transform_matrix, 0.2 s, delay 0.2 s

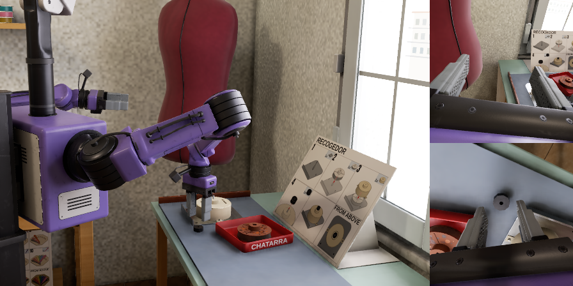R 451 -149 763, 0 0 -100, -7 100 0, 46. L 499 281 1044, 81 -59 -7, -59 -80 -12, 94. Base. Camera -565 -1204 1313, 70 68 -22, 70 -71 2
right matrix: -0.998 -0.070 0.002 0.451 -0.070 0.998 0.004 -0.149 -0.002 0.004 -1.000 0.763; gripper: 0.046
left matrix: -0.013 -0.591 0.807 0.499 -0.137 -0.798 -0.587 0.281 0.991 -0.118 -0.070 1.044; gripper: 0.094
base: 0.000 0.000 0.000

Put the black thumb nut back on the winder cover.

right matrix: -0.986 0.165 0.002 0.451 0.165 0.986 0.003 -0.149 -0.002 0.004 -1.000 0.759
left matrix: -0.014 -0.591 0.807 0.499 -0.137 -0.798 -0.587 0.281 0.990 -0.119 -0.070 1.044
